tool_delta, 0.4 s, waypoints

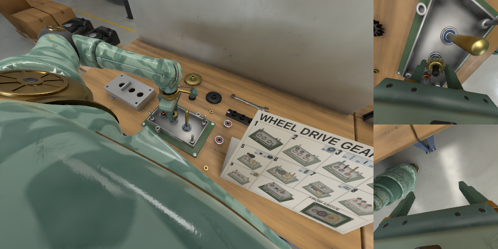R 445 409 -355, 1 100 -1, 77 -1 -64, 110. L -61 456 317, 0 100 0, -28 0 -96, 47. Base. Head 40 60. Camera 538, 0 87 50, 100 0 0

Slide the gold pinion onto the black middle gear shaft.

R500500500 L500501526500500500490 B500500500
